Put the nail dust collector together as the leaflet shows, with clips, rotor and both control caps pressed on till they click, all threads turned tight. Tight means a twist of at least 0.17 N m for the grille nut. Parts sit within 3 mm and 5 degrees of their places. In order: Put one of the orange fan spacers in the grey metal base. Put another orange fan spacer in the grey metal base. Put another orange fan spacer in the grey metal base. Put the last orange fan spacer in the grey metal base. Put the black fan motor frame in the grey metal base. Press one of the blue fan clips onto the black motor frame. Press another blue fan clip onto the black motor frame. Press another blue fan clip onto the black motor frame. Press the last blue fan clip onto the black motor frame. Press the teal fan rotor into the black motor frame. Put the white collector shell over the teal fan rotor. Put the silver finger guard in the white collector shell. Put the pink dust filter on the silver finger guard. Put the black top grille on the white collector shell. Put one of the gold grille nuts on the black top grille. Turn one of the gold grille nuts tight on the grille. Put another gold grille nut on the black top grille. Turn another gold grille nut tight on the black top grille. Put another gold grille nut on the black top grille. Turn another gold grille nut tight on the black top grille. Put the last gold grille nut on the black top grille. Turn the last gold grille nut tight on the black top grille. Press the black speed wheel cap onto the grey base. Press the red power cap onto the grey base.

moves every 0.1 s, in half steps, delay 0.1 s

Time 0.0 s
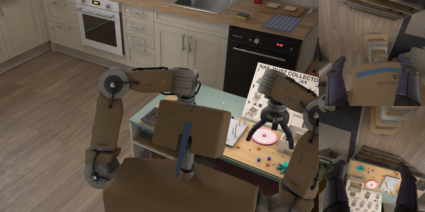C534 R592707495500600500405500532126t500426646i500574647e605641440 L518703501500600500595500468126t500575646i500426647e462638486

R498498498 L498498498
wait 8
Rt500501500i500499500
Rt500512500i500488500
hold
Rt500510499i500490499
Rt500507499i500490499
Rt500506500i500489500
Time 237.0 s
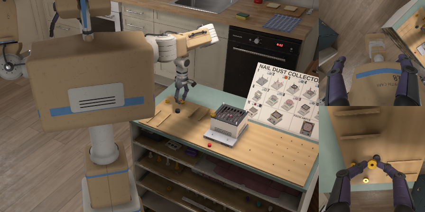C534 R525765653499600500440499420019t500482646i500518646e546660620 L400647607500600500597500522126t500575646i500426647e361581563

R593462453500444500500
R593462453498444500500
R593460453500446500500
R591462453500446500500
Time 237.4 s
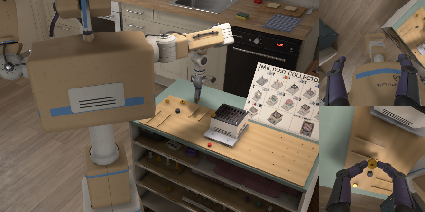C534 R546757643499600499478499402019t500482646i500518646e561653606 L400647607500600500597500522126t500575646i500426647e361581563

R589462455500446498500
R593462455500446498500
R593466453500446500500
R593472453500444500500
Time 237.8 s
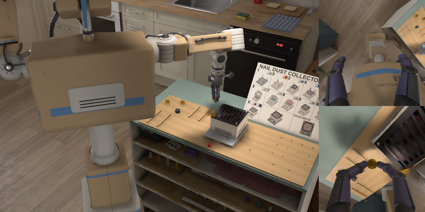C534 R566749633499600500519500402019t500482646i500518646e569651589 L400647607500600500597500522126t500575646i500426647e361581563

R595476453500442498500
R595480451500442498500
R591482453500446498500e504506480
R581484459500452498500
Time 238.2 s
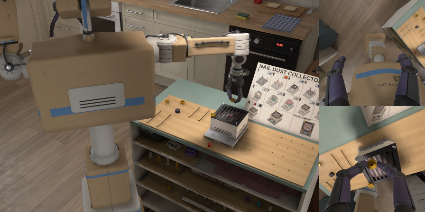C534 R587745622499600500558500418019t500482646i500518646e572650578 L400647607500600500597500522126t500575646i500426647e361581563

R566484465500458498500
R548488473500468498500
R526498484500482498500
R512506492500492498500
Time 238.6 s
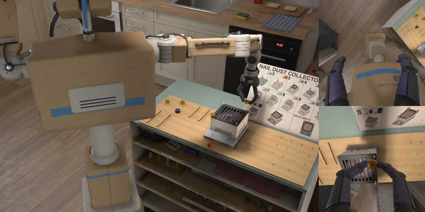C534 R601743616499600500578501437019t500482646i500518646e572651576 L400647607500600500597500522126t500575646i500426647e361581563

R504504496500496498500
hold
hold
hold
hold
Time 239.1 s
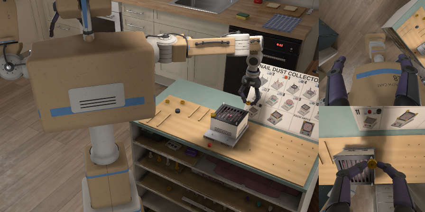C534 R602744615500600500580500439019t500482646i500518646e572651577 L400647607500600500597500522126t500575646i500426647e361581563

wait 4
R494510496
R492524496
R494526496
R496524496
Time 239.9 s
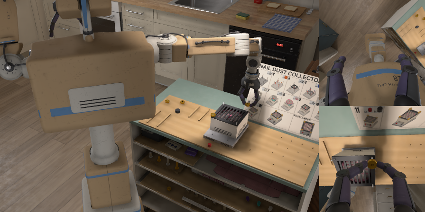C534 R602747615500600499580500439019t500482646i500518646e572651578 L400647607500600500597500522126t500575646i500426647e361581563

R496520496500500500500
R496514496
R498510496
R498510496
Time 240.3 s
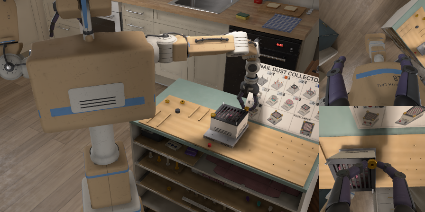C534 R601753615500600499580500439019t500483646i500518646e571652581 L400647607500600500597500522126t500575646i500426647e361581563

hold
R496498496
hold
hold
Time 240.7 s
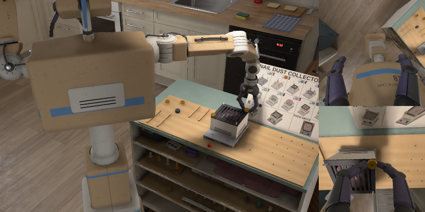C534 R601755615500600499580500439019t500483646i500518646e571652581 L400647607500600500597500522126t500575646i500426647e361581563

R498498498500548500500
R498498498500596500500
R498498498500614500500
R498498498500614500500
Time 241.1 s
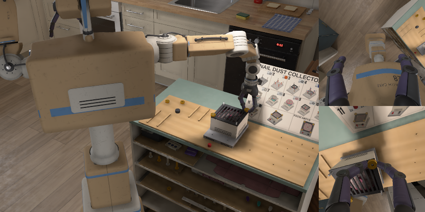C534 R601755615500600499553500415019t500483646i500518646e571652582 L400647607500600500597500522126t500575646i500426647e361581563

R498498498500616498500
R498498496500614498500
R498498496500614500500
R498498496500618500500
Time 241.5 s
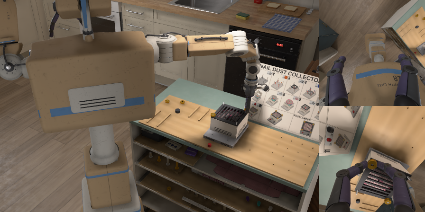C534 R602755615500600499471499404019t500483646i500518646e571652582 L400647607500600500597500522126t500575646i500426647e361581563

R498498496500614498500
R496498496500616498500
R498498496500612500500
R498498496500616500500
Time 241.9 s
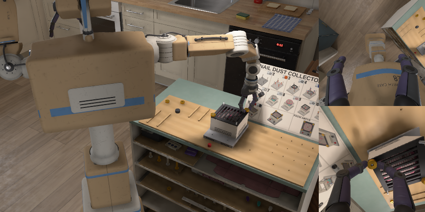C534 R602755615500600500408500461019t500483646i500518646e571652581 L400647607500600500597500522126t500575646i500426647e361581563

R496498496498614500500
R496498496500614500500
R496498496500616500500
R496496496500616500500
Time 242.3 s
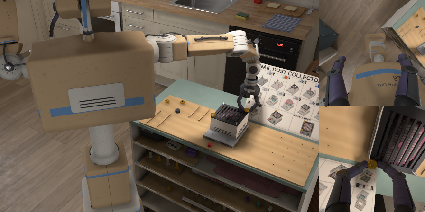C534 R602755615500600499411500545019t500483646i500518646e571652582 L400647607500600500597500522126t500575646i500426647e361581563

R496496496500616498500
R496498496498616498500
R496498496500614500500
R496498496500614500500
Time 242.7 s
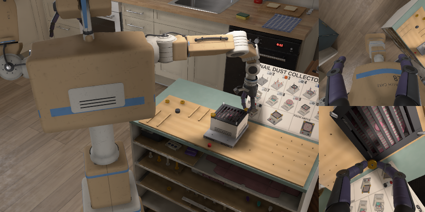C534 R601755615500600499478501597019t500483646i500518646e571652581 L400647607500600500597500522126t500575646i500426647e361581563

R496498496500616500500
R496496498500612500500
R496496498500614500500
R496498498500614498500
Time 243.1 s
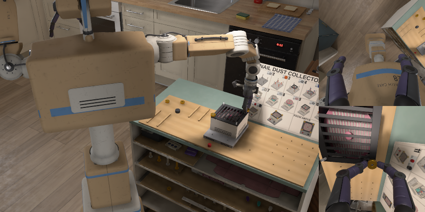C534 R601755615499600499560501580019t500483646i500518646e571652581 L400647607500600500597500522126t500575646i500426647e361581563

R496498498500612498500
R496496498500606500500
R498496496500568500500
R498498496500524500500
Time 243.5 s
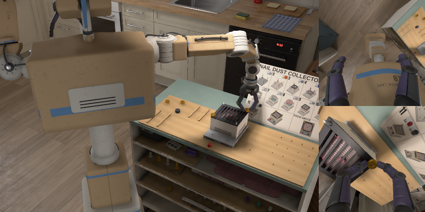C534 R601755615500600499600500509019t500483646i500518646e571652581 L400647607500600500597500522126t500575646i500426647e361581563

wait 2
Rt500506498i500490497
Rt500502499i500497499
Rt500499500i500501500
Rt500497500i500503500
Rt500496500i500504500
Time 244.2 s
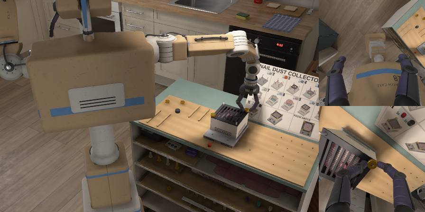C534 R601755615500600499600500498021t500482646i500519646e571652582 L400647607500600500597500522126t500575646i500426647e361581563

hold
Rt500497500
Rt500498500
R496494498500492500500
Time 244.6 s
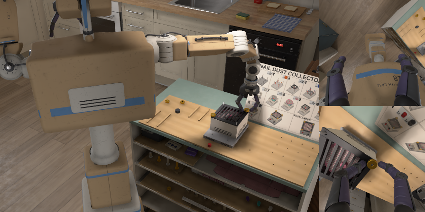C534 R601755615500600499600500499029t500477646i500523646e571652582 L400647607500600500597500522126t500575646i500426647e361581563

R496494498500452500500t500499500
R498494498500410500500
R498494498500390500500
R498496496500388502500
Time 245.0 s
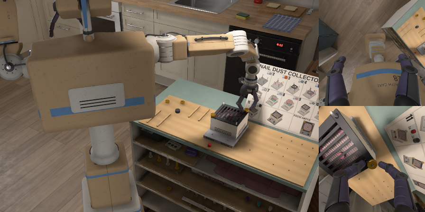C534 R601755615500600499590501544030t500476646i500523647e571652582 L400647607500600500597500522126t500575646i500426647e361581563

R498496496502388502500
R498494498502388500500
R498494496500386500500
R498496496500388500500
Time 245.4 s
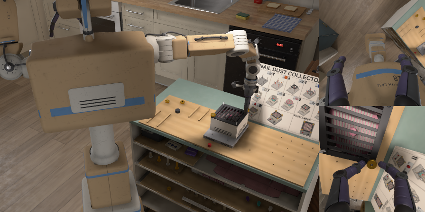C534 R601754615500600500525500597030t500476646i500523647e571651581 L400647607500600500597500522126t500575646i500426647e361581563

R498496498500386502500
R498496498500386502500
R496496498500386500500
R496496498502388500500
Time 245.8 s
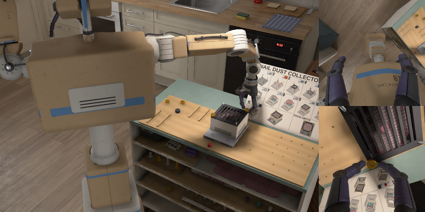C534 R601754615499600499442500581030t500476646i500523647e571651582 L400647607500600500597500522126t500575646i500426647e361581563

R498496496500388500500
R498496496500388500500
R498496498500386502500
R498496498502386502500
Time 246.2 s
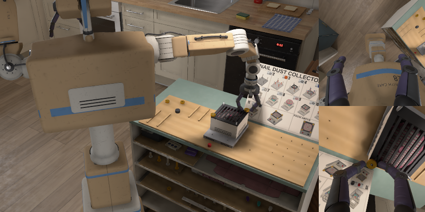C534 R601754615500600499400500509030t500476646i500523647e571650582 L400647607500600500597500522126t500575646i500426647e361581563

R498496498502386500500
R498494496500388500500
R498496496500386500500
R498496498502388500500
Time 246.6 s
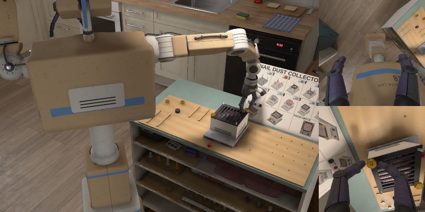C534 R601754615499600499428499431030t500476646i500523647e571650582 L400647607500600500597500522126t500575646i500426647e361581563

R498496496502386500500
R498496496500386500500
R498496498500384500500
R498496498500386500500i500499500
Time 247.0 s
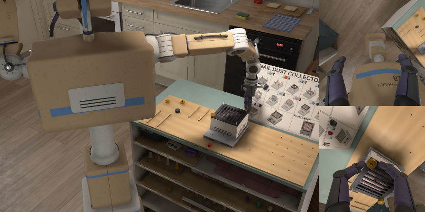C534 R602754615500600499506499400030t500476646i500523647e571650582 L400647607500600500597500522126t500575646i500426647e361581563

R498498496502386502500t500504499i500493498
R498498496502394502500t500504500i500496500
R498498498500436500500t500504500i500496500
R498496498500478500500t500504501i500497501
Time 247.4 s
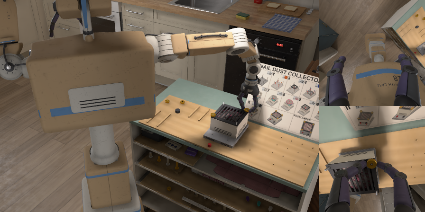C534 R602754615499600499576500435023t500479646i500519646e571650582 L400647607500600500597500522126t500575646i500426647e361581563

Rt500504500i500496500
Rt500501500i500499500
Rt500506497i500491496
Rt500511495i500483493
Rt500515494i500479491
R496496496500508500500
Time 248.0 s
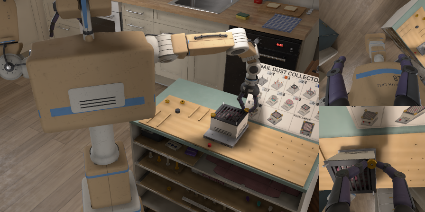C534 R602754615499600499578500438018t500482645i500517646e571650583 L400647607500600500597500522126t500575646i500426647e361581563

R496496496500548498500t500515494i500479491
R498496496500590498500
R498496496500610500500
R498496496500612500500e498508504
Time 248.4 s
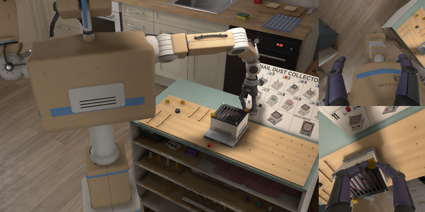C534 R602754615500600499542500409017t500482645i500517646e571650582 L400647607500600500597500522126t500575646i500426647e361581563

R498496498500614498500
R498496498500612498500
R498496496500612500500
R498494496500614500500
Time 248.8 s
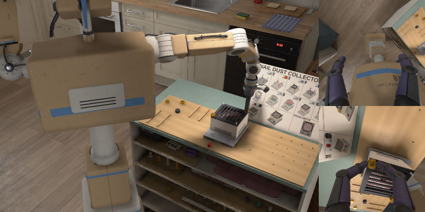C534 R602754615500600500459500409017t500482645i500517646e571650582 L400647607500600500597500522126t500575646i500426647e361581563

R498496496498614498500
R498496496498614498500
R498494498500612500500
R498494496500614500500
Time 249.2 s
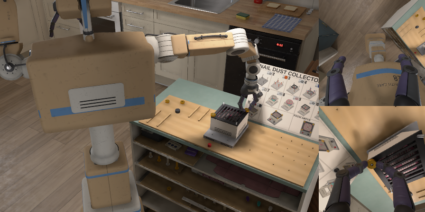C534 R602754615500600499404500472017t500482645i500517646e571650582 L400647607500600500597500522126t500575646i500426647e361581563

R498496496500614498500
R498496496500614498500
R498494496500614500500e498506504
R498494496500612500500
